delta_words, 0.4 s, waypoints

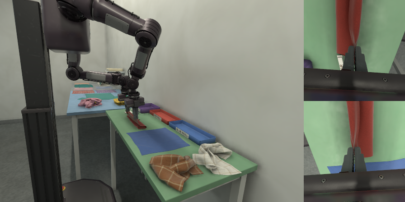R -89 299 918, 9 100 5, 90 -10 43, 2. L -162 298 1073, 9 99 5, -90 10 -43, 2. Base. Camera 365, 1 21 98, 100 -3 0

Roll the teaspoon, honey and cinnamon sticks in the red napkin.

R left 21 down 22 near 11 tipnear 1 open 3 L left 23 down 22 near 11 tipnear 1 tipleft 1 close 2 B500500500
